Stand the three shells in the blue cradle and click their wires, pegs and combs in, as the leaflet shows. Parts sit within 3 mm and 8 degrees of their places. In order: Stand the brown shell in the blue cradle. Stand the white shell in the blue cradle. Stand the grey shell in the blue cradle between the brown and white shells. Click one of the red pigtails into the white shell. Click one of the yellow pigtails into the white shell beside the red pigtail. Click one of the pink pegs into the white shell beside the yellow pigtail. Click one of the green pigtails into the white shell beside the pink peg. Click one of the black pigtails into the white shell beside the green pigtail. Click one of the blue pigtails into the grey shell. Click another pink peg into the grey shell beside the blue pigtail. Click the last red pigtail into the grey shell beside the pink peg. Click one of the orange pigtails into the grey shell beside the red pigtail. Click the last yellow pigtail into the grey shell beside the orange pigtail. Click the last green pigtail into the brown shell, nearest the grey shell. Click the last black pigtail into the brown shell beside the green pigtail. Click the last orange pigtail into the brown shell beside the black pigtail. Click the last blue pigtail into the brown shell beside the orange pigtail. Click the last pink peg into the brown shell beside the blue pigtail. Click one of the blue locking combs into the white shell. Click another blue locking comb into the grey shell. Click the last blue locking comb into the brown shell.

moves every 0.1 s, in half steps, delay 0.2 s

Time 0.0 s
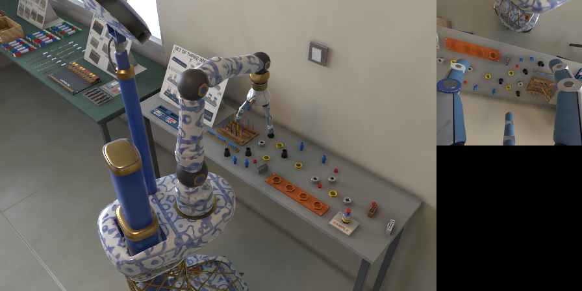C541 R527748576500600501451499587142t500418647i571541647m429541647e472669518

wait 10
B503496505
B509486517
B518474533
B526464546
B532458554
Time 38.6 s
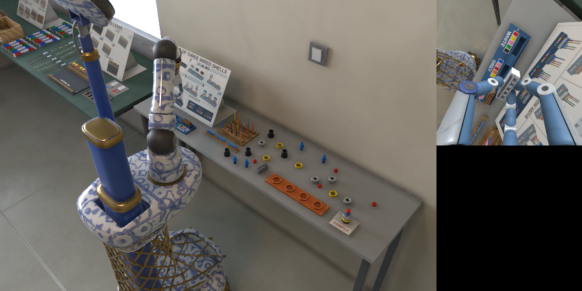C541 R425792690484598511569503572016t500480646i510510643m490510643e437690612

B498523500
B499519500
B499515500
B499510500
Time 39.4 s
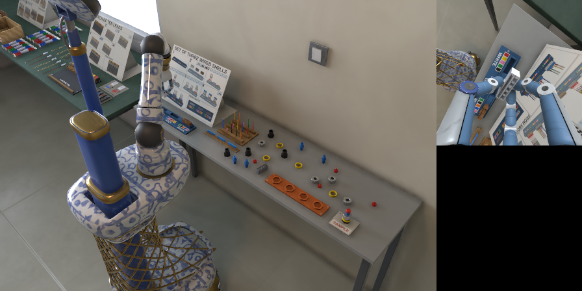C541 R415792699484598511569503572016t500480646i510510643m490510643e427690621

hold
hold
R493504510500502500500
R487512520
R491534517
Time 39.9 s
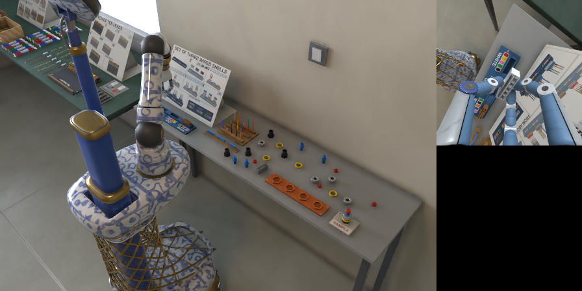C541 R415792699484598511569503572016t500480646i510510643m490510643e427691622

R496552508
R500560503
R500560500
R502550499
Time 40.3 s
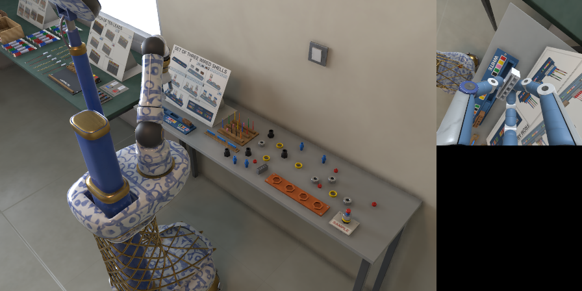C541 R413801702485598511570503572016t500480646i510510643m490510643e426696627

R502534499
R499516498
R499504498
hold
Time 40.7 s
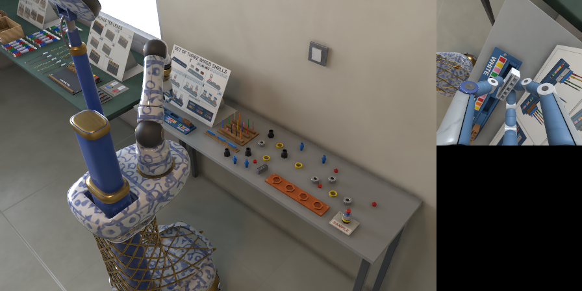C541 R413810702485598511570503572016t500480646i510510643m490510643e427700630

hold
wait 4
R500502500498500501500
R500506500497500502500
R500510500495500504500
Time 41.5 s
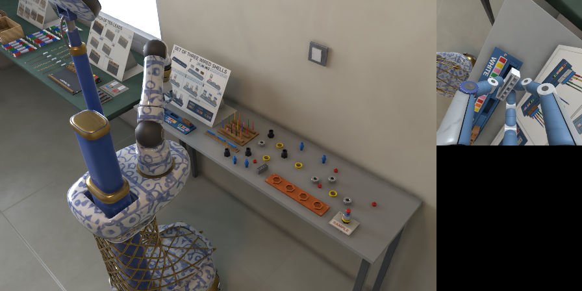C541 R413810702485598511570503572016t500480646i510510643m490510643e427700630

R498512501495498504500
R498512501495498504500
R500510500
R500512500
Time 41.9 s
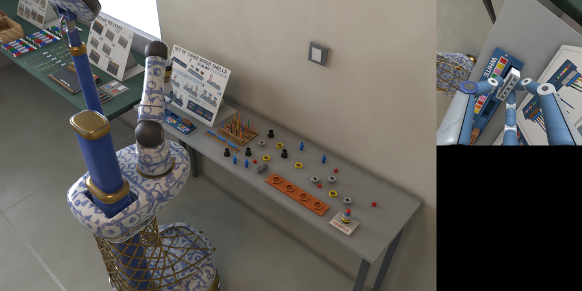C541 R413813702482598508569507572016t500480646i510510643m490510643e428703632

R500512500
R502510499
R502506496
R505504494
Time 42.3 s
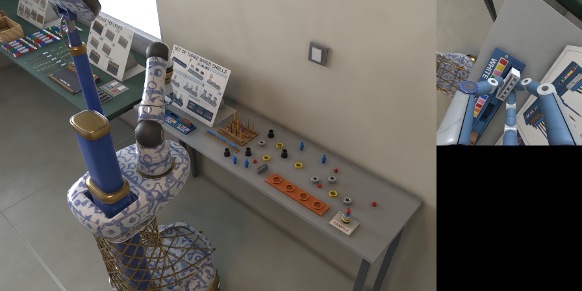C541 R412815702481598507569508572016t500480646i510510643m490510643e428704633

R505502496496500495500
R501502502490500490500
R496504505486500485500
R496506505485500484500
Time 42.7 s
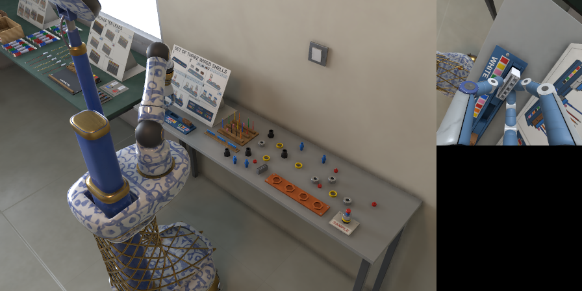C541 R413816701483598506569508572016t500480646i510510643m491510643e428704633

R496506505487500487500
R495506504491500492500
R497506502496500495500
R498506501
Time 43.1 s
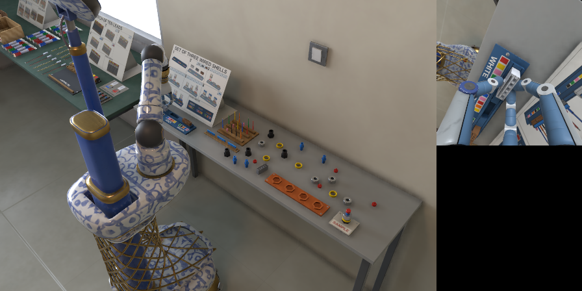C541 R412817702493600495570509571015t500480646i509509643m490509643e421711638

R498506501
hold
hold
R500500500
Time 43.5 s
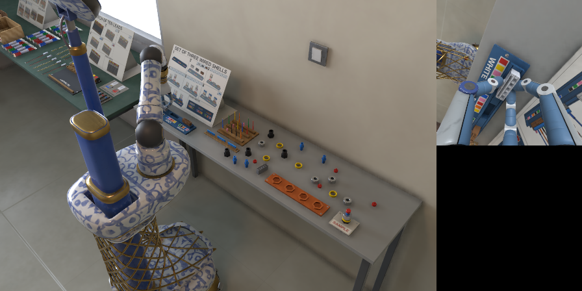C541 R412819702495600494570508571015t500480646i509509643m490509643e420711638

Rt500508496i498495498m502495498
Rt500500498i506500501m494500501
Rt500492500i515505503m485505503
Rt500490501i517506504m483506504
Rt500490501i517507504m483507504
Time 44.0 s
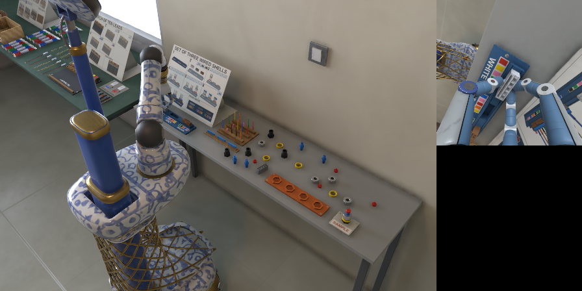C541 R412819702495600494570508571018t500478646i511510643m489510643e420711638

Rt500495501i514506503m486506503
Ri512506502m488506502
Ri511505502m490505502
Rt500501500m492505502
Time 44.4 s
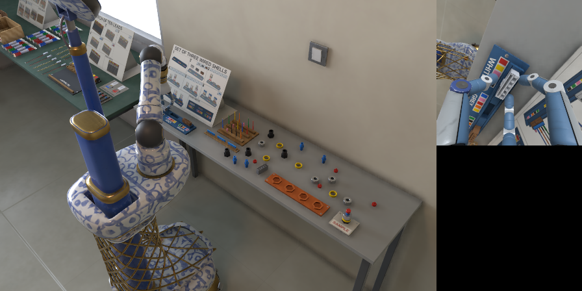C541 R412818702495600494570508571044t500468647i525514645m474514646e420711638

R500500500i500500501m501500501
R500490500i494498500m506498500
R500478500m507497499
R500472500
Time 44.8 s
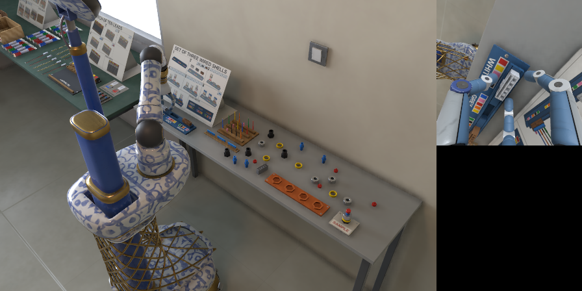C541 R412819702495600494570508571056t500469647i534518647m466519648e420711638

R502472499
R502480499
hold
hold
